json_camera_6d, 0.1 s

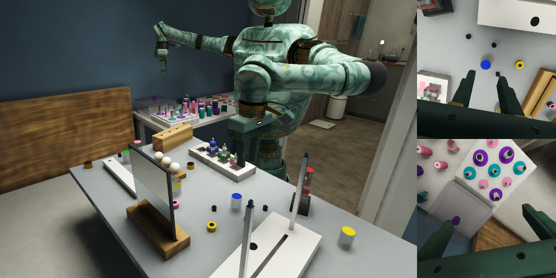R -245 -371 1362, -1 91 41, 8 41 -91, 110. L 99 52 632, -2 91 41, -74 26 -62, 36. Base. Camera 1275, 2 -91 -41
{"right": {"position": [-0.245, -0.371, 1.362], "rotation": [0.997, -0.020, 0.078, 0.079, 0.406, -0.910], "gripper": 0.110}, "left": {"position": [0.099, 0.052, 0.632], "rotation": [0.675, 0.315, -0.667, -0.737, 0.259, -0.624], "gripper": 0.036}, "base": [0.000, 0.000, 0.000]}

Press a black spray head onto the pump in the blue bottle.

{"right": {"position": [-0.245, -0.371, 1.362], "rotation": [0.997, -0.020, 0.078, 0.079, 0.407, -0.910], "gripper": 0.110}, "left": {"position": [0.105, 0.066, 0.614], "rotation": [0.857, 0.224, -0.464, -0.515, 0.332, -0.791], "gripper": 0.036}, "base": [0.000, 0.000, 0.000]}
